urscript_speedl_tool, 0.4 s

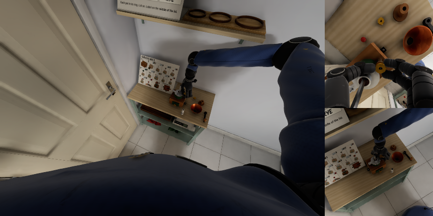R 203 795 627, -1 100 -1, 34 0 -94, 15, tips 0 -19 157, 15 20 159, -15 18 159. Base. Camera 930, 0 86 52, 100 0 0

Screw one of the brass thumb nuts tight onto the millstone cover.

speedl(in_tool([0.008, 0.001, 0.000, 0.01, -0.02, 1.85]), a=5)
rq_move(255)
set_thumb([0.000, 0.001, 0.002])
set_index([0.000, 0.000, 0.000])
set_middle([0.000, 0.000, 0.002])
set_base([0.000, 0.000, 0.000])
